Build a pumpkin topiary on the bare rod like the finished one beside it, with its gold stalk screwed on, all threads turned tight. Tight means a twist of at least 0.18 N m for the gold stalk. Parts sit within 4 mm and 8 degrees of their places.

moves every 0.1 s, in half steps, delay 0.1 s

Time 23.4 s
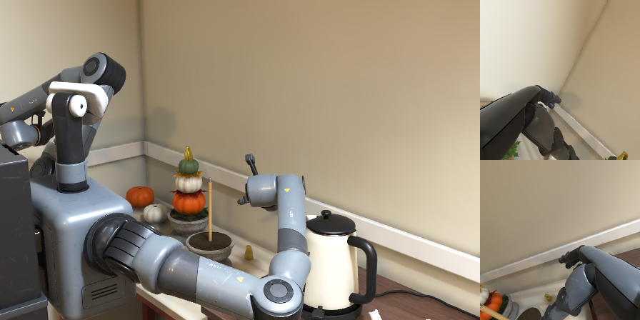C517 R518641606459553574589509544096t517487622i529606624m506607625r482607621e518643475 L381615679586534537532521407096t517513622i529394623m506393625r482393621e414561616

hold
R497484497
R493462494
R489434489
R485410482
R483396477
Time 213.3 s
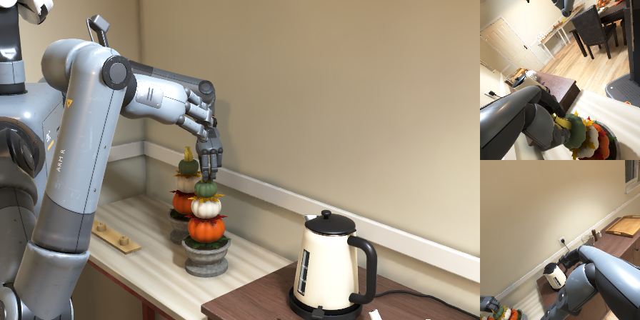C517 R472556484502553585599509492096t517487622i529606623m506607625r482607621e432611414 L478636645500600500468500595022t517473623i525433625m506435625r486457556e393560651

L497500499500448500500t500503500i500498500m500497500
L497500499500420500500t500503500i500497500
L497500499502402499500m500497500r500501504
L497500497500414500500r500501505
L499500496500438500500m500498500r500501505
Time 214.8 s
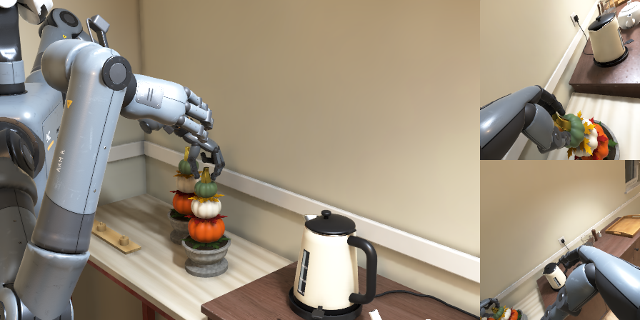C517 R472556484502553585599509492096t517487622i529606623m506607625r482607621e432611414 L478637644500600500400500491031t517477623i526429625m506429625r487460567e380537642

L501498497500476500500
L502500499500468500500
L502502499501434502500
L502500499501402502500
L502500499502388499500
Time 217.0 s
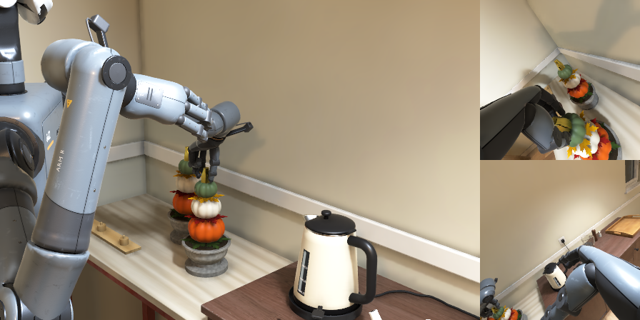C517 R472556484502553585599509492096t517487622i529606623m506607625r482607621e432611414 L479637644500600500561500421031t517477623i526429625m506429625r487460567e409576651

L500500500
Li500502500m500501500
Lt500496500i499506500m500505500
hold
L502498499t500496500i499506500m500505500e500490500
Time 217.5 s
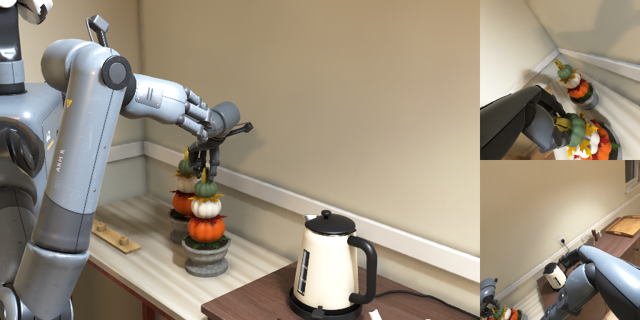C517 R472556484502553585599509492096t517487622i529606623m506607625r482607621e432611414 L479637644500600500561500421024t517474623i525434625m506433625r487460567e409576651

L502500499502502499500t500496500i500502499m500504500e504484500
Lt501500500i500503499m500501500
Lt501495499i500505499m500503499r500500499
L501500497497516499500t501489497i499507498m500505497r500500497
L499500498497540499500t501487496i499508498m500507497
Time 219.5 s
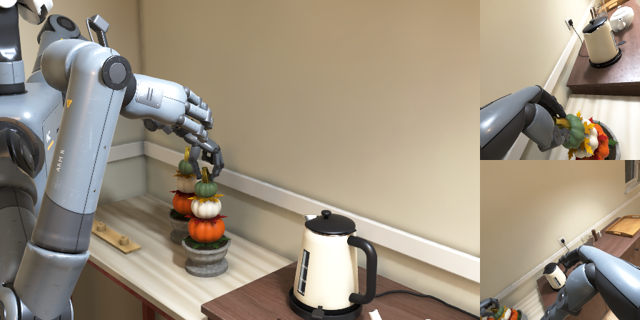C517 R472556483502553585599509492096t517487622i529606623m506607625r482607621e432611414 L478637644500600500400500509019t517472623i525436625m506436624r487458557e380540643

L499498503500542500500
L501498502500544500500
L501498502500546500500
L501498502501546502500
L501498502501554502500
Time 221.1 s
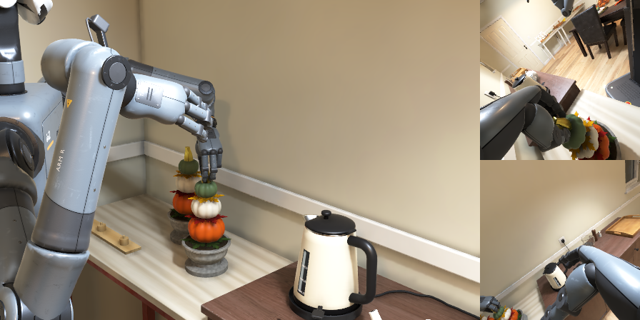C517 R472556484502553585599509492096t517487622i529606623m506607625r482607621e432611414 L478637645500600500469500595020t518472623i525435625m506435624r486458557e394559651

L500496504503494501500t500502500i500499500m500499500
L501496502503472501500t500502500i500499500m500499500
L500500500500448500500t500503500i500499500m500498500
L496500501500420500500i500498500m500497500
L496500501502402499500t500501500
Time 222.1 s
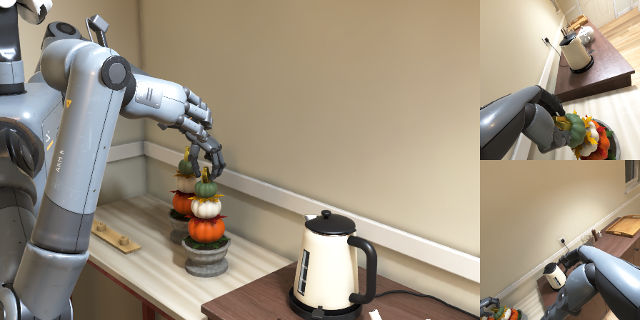C517 R472556484502553585599509492096t517487622i529606623m506607625r482607621e432611414 L478636645499600501404499527029t518475623i526430624m506430625r487458558e380543645

L499500498500458500500i500499500r500501505
L499500496499464498500t499501500r500501504
L500500496499466498500r500501504
L501500497500464500500
L501500502500464500500r500500502e483520511
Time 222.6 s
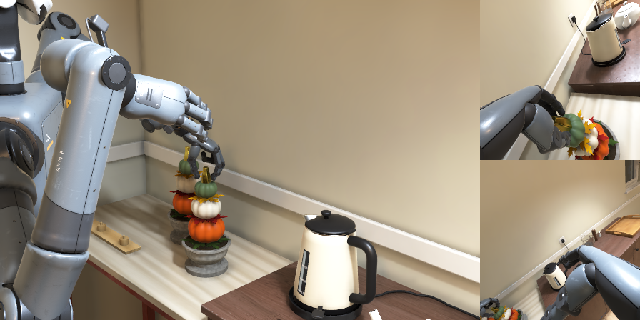C517 R472556483502553585599509492096t517487622i529606623m506607625r482607621e432611414 L478637644499600500400499491031t517477623i526429625m506430625r487460565e380538642

L501498502501464497500
L502498499502448499500r500500501
L502502499500424500500
L504500499500404500500
L504500499502392499500
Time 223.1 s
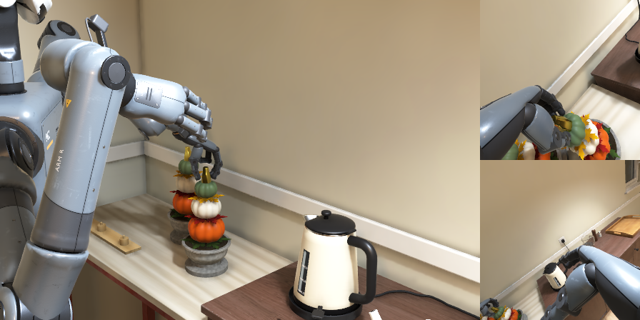C517 R472556483502553585599509492096t517487622i529606623m506607625r482607621e432611414 L478636644500600500423500436031t517477623i526429625m506430625r487460567e380546646

L502500499502388499500
L503500501503386501500
L502502499501386502500e591580515
L501502497501386502500
L501498497501394502500
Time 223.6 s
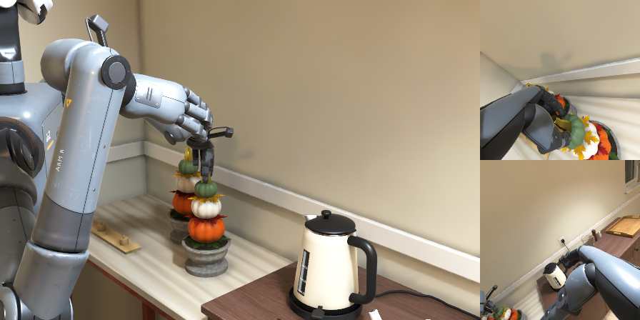C517 R472556484502553585599509492096t517487622i529606623m506607625r482607621e432611414 L479636645502600500519500402031t517477623i526429625m506430625r487460567e401566652

L499500498500414504500
L499500498499440503500
L497500499501470502500
hold
hold
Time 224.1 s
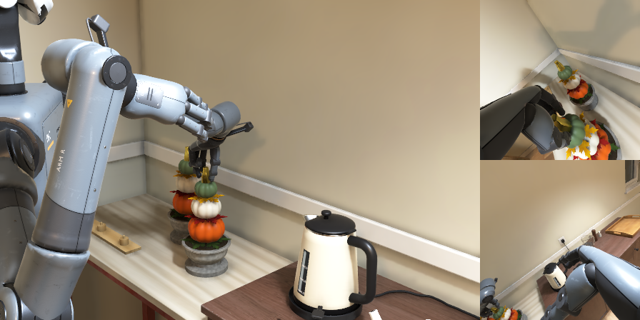C517 R472556484502553585599509492096t517487622i529606623m506607625r482607621e432611414 L479636645500600501561501421031t517477623i526429625m506430625r487460567e410572650

hold
L500502500t500497501i500504500m500505500
L499504498497500499500t500496501
L499504498t500496500i500505500m500506500
L500500500498502501500t500495500i500505500m500505500
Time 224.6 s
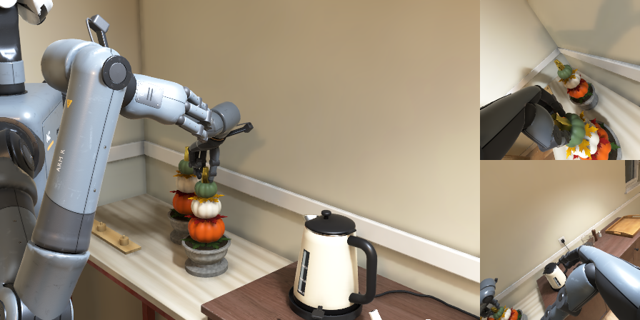C517 R472556484502553585599509492096t517487622i529606623m506607625r482607621e432611414 L479637644500600500561500421023t517473624i525433625m506434625r487460567e410572651

L500500500t500497500i500499500m500501500
L499502498t501493498i500502499m500503498r500500499
L499506498t501485496i500506498m500507497r500500497
L500506500500502500500t502480493i499511497m500510495
L500508500500506500500r500500497
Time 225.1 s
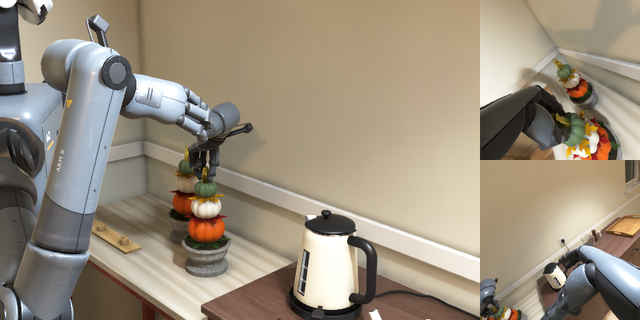C517 R472556483502553585599509492096t517487622i529606623m506607625r482607621e432611414 L479637644500600499560500420018t517470623i525434624m506436624r487460564e410573651

L498508501500514500500t502481494i499511497m500510496r500500497
L500506500500522500500r500500497
L500506500498528501500r500500497
L500508500498530501500
L500508500499530498500r500499497
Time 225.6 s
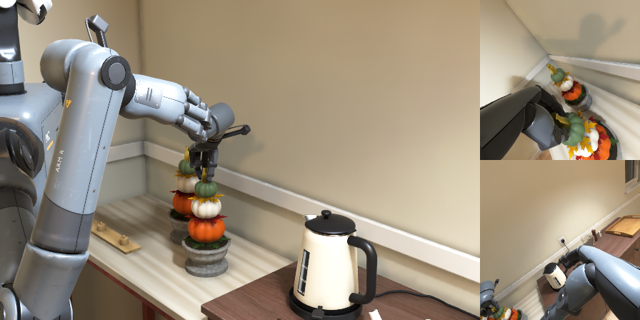C517 R472556483502553585599509492096t517487622i529606623m506607625r482607621e432611414 L479637644500600500543500410018t517470623i525434624m506437624r487460560e406571651

L500506500499530498500
L500506500498532501500
L500508500498528501500m500509497r500499499
L500508500500520500500
L500508500500514500500
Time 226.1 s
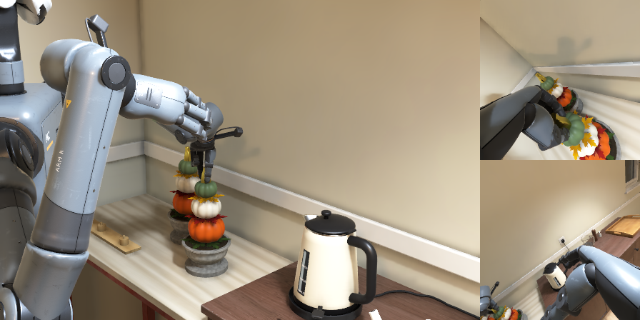C517 R472556483502553585599509492096t517487622i529606623m506607625r482607621e432611414 L479637644501600500519500402018t517470623i525434624m506437624r487458557e401567652

L500506500498510501500
L500508500498510501500
L500508500498510501500
L500508500498510501500
L500506500500510500500
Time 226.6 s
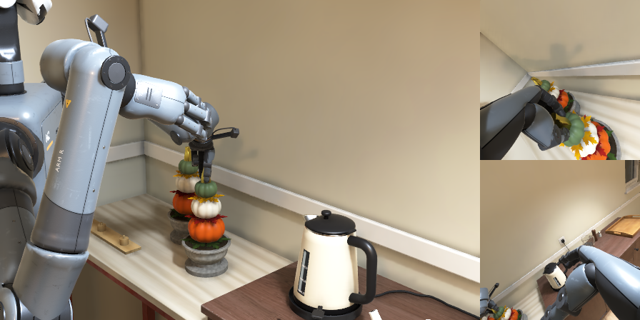C517 R472556483502553585599509492096t517487622i529606623m506607625r482607621e432611414 L479637644500600499510499400018t517470623i525434624m506437624r487458557e399566652

L500506500500510500500
L500508500498510501500
L500508500498512501500
L500508500500512500500
L500508500500514500500
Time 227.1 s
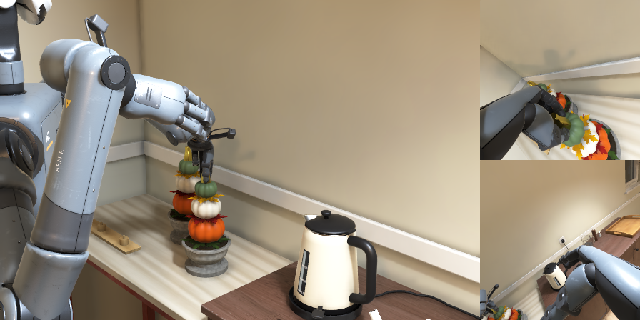C517 R472556483502553585599509492096t517487622i529606623m506607625r482607621e432611414 L479637644500600500500500400018t517470623i525434624m506437624r487458557e397564652

L500508500498520501500
L500506500498526501500
L500506500498530501500
L500508500498528501500
L500508500500520500500
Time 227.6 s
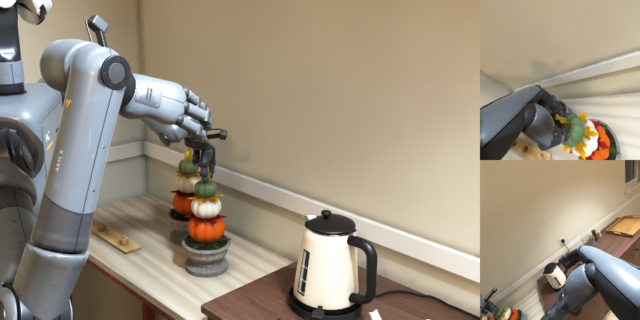C517 R472556483502553585599509492096t517487622i529606623m506607625r482607621e432611414 L479637644500600500478500403018t517470623i525434624m506437624r487458557e392560651

L500508500500514500500
L500506500498512501500
L500508500498510501500
L500508500498510501500
L500508500498508501500
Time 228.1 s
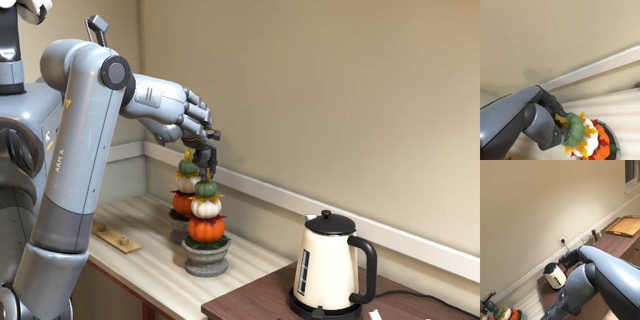C517 R472556483502553585599509492096t517487622i529606623m506607625r482607621e432611414 L479637644500600500467500406018t517470623i525434624m506437624r487458557e390558651

hold
hold
L500508500500506500500
L500506500500518500500
L500506500498526501500
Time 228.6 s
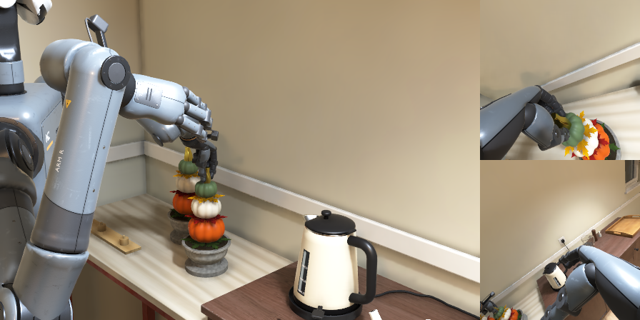C517 R472556483502553585599509492096t517487622i529606623m506607625r482607621e432611414 L479637644500600500460500408018t517470623i525434624m506437624r487458557e388556650

L500508500498528501500
L500508500498530501500
L500506500498530501500
L500506500500530500500
L500508500500530500500
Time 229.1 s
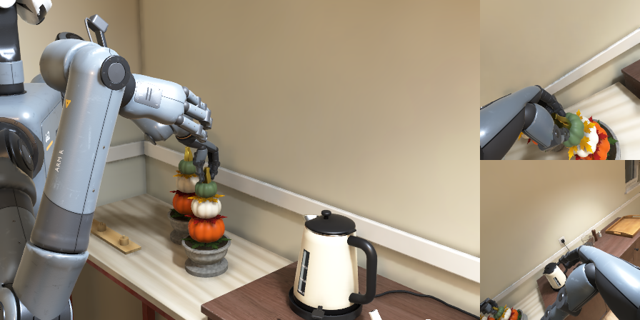C517 R472556483502553585599509492096t517487622i529606623m506607625r482607621e432611414 L478637644500600500437500422018t517470623i525434624m506437624r487458557e383550648

L500508500498532501500
L500506500498532501500
L500506500498530501500
L500506500498530501500
L498508501498530501500
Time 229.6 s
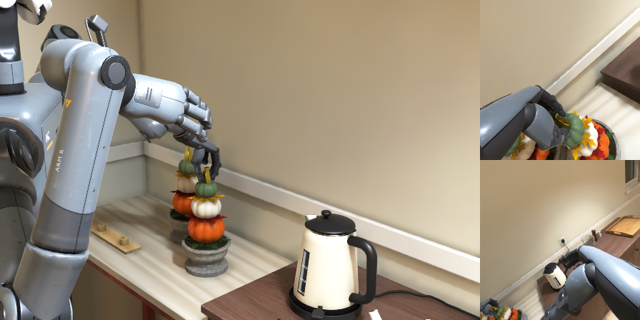C517 R472556483502553585599509492096t517487622i529606623m506607625r482607621e432611414 L478637644500600500418500443018t517470623i525434624m506437624r487458557e380545646

L498506501500530500500
L498506501500530500500
L500508500498530501500
L500506500498530501500
L498506501498530501500t500481494r500499499
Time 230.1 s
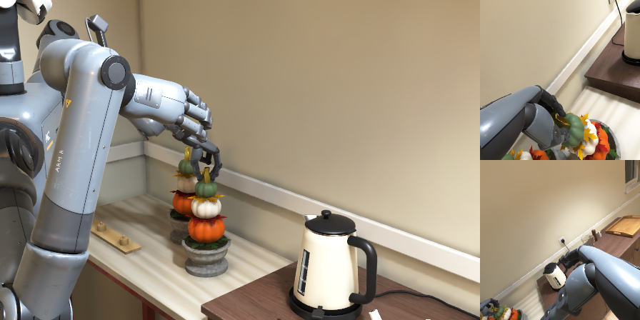C517 R472556483502553585599509492096t517487622i529606623m506607625r482607621e432611414 L478637644500600500405500468018t517470623i525434624m506437624r487458557e378543644

L500506500500526500500
L500506500500514500500
hold
hold
hold
L498506501499510503500
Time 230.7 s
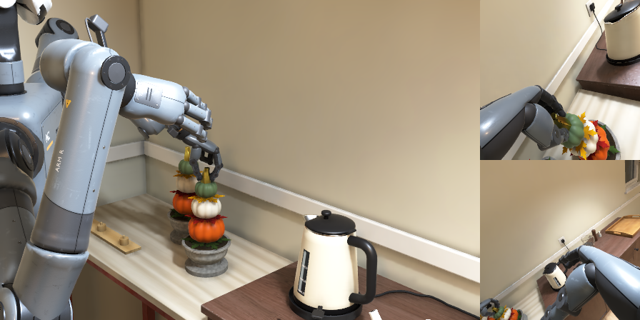C517 R472556483502553585599509492096t517487622i529606623m506607625r482607621e432611414 L478638644501600500402500480018t516470623i525435624m506437624r486457556e378542644

L498506501499524503500
L498506501499530503500
L498506501501530502500t503481494m500509497
L499506503500530500500
L499506503500530500500
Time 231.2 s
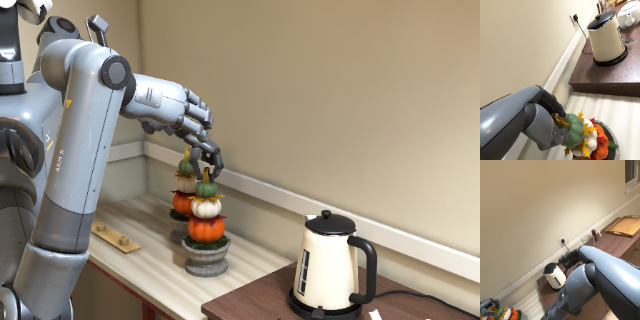C517 R472556483502553585599509492096t517487622i529606623m506607625r482607621e432611414 L478638644499600500400499499018t516470623i525435624m506436624r486457556e379541643

L499508503498530501500
L498506501499530503500
L498506501499530503500
L498508501501530502500
L498508501500530500500
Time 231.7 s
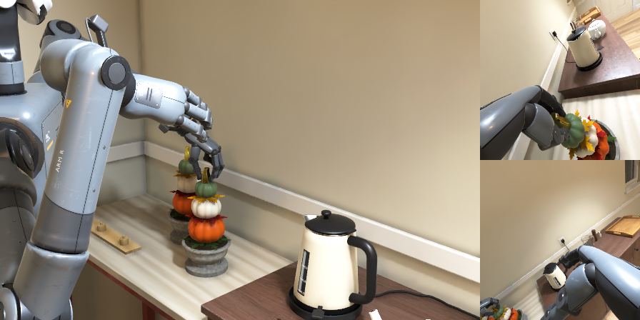C517 R472556483502553585599509492096t517487622i529606623m506607625r482607621e432611414 L478638644500600500404500529018t517470623i525434624m506437624r486457556e380544645

L498506501498530501500
L498506501499532503500
L498506501499532503500
L498508501498530501500
L498508501500530500500
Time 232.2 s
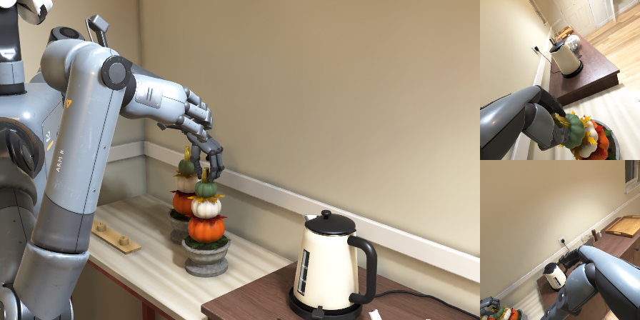C517 R472556484502553585599509492096t517487622i529606623m506607625r482607621e432611414 L478638645500600500416500554018t518470623i525434624m506437624r486457556e383549648

L498506501501532502500
L497506499499530503500t498481494i499511497
L500500500500492500500
hold
Lt495481494m500506498
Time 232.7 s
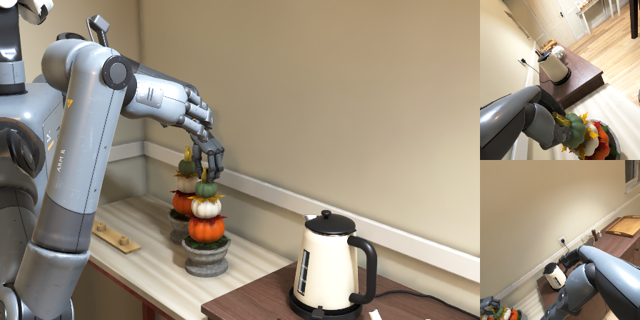C517 R472556484502553585599509492096t517487622i529606623m506607625r482607621e432611414 L478637645500600500422500563018t520470623i525434624m506438624r486457556e384550648

hold
hold
L500502500500502500500
L501504502498508501500
L501504502498512501500
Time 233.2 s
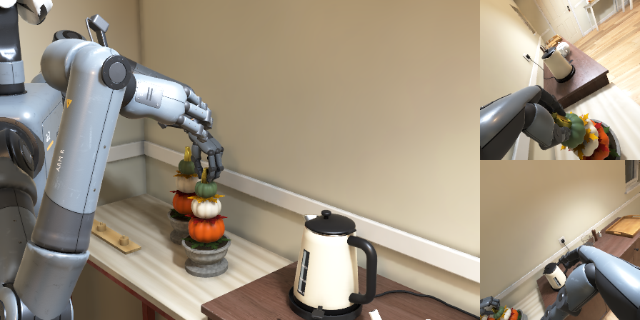C517 R472556484502553585599509492096t517487622i529606623m506607625r482607621e432611414 L478637645500600500422500563018t519470623i525434624m506437625r486457556e384550648

L501506502500514500500
L501506502500514500500t495482494m500507497
L501506502499514503500
L500506500499514503500
hold
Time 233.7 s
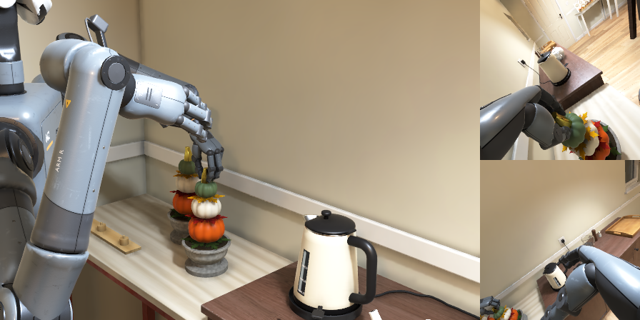C517 R472556483502553585599509492096t517487622i529606623m506607625r482607621e432611414 L479638645500600500430500571017t520470623i525433625m506438624r486457556e386552649

Lt492482493
hold
hold
L500500500500500500500t495488497i500508498m500504499
L500502500500502500500t499497500i500502500m500501500
L500504500t500501500i500499500m500499500
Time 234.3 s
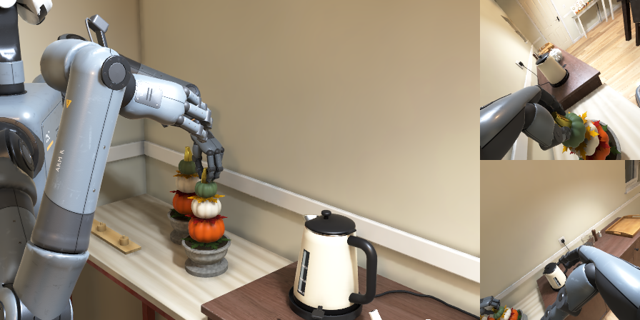C517 R472556484502553585599509492096t517487622i529606623m506607625r482607621e432611414 L479638645501600500430501571018t520470623i525433625m506438624r486457556e386552649

L500504500501504502500t500501500i500499500m500498500
Lt500501500i500498500m500497500
Lt500502500i500498500m500497500
Lt499507500i501493500m500490500r500501503
Lt497513500i501490500m500484500r500501505
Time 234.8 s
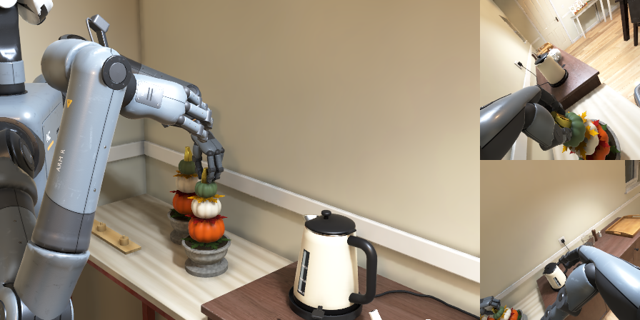C517 R472556484502553585599509492096t517487622i529606623m506607625r482607621e432611414 L479638645500600500431500573024t521473624i526430625m506434624r486457556e386552649

Lt497510500i501493500m500488500r500501505
Li500498500m500495501r500501505
Lr500501505
Lm500501500r500501504
Lt499500500r500501503
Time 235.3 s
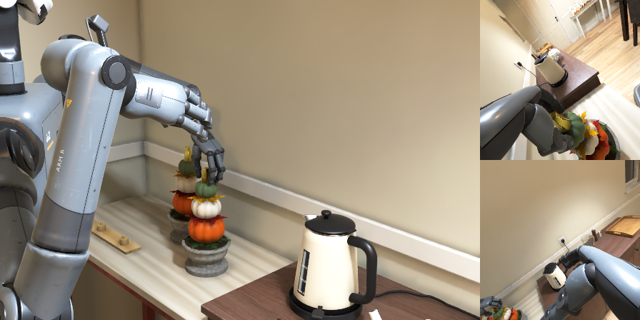C517 R472556484502553585599509492096t517487622i529606623m506607625r482607621e432611414 L479638645500600500431500573046t518484624i526422625m506421625r487459565e386552649

hold
hold
L500480500
L500460500
L500442500
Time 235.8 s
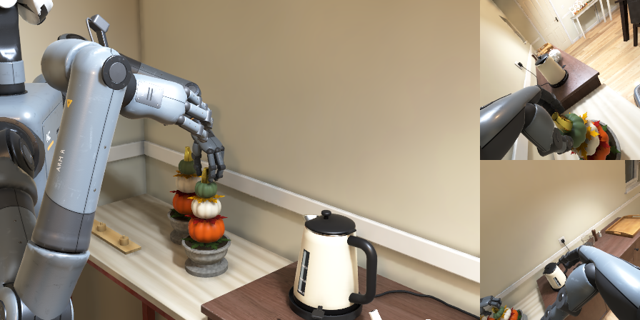C517 R472556484502553585599509492096t517487622i529606623m506607625r482607621e432611414 L479634645500600500431500573045t517484624i526422625m506422624r487460567e385551649

L497434499498498501500
L495434498494482502500
L493438494491464504500
L484444487489456506500
L475452479488452507500
